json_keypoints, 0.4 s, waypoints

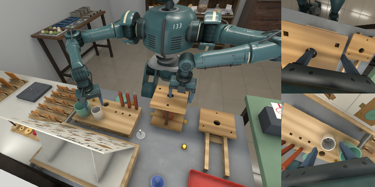R 466 -292 861, -1 0 -100, 63 -78 0, 71. L 328 134 892, 0 0 -100, 1 100 0, 87. Base. Camera 851 144 1418, -66 -28 -69, -32 94 -7
{"right": {"points": [467.0, -291.8, 981.2, 437.5, -256.8, 861.2, 495.3, -327.6, 861.2]}, "left": {"points": [327.6, 134.1, 1011.6, 328.4, 187.3, 891.5, 327.5, 80.5, 891.7]}, "base": [0.0, 0.0, 0.000]}

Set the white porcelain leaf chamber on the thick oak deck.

{"right": {"points": [467.1, -291.7, 935.9, 437.6, -256.7, 816.0, 495.3, -327.6, 815.9]}, "left": {"points": [327.3, 139.3, 1073.5, 328.2, 192.4, 953.4, 327.3, 85.7, 953.6]}, "base": [-0.1, 0.0, 0.000]}
